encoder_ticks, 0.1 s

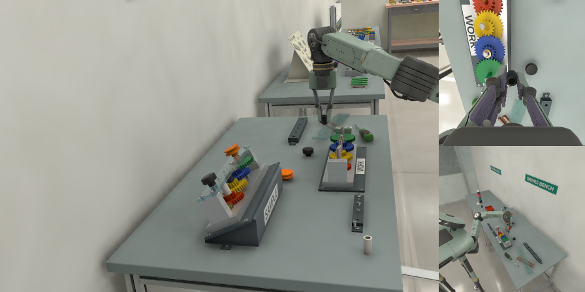R joints -46 111 70 107 64 101 40, 646 -93 153, 1 0 -100, 96 -29 1, 15. Torso joints 604. Base. Camera 915 1337 568, 5 -95 -32, -99 -2 -11
1522,3311,2847,3266,2778,3201,2499,15,604,0,0,2048

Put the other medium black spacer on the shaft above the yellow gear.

1431,3289,2816,3310,2772,3221,2540,9,604,0,0,2048
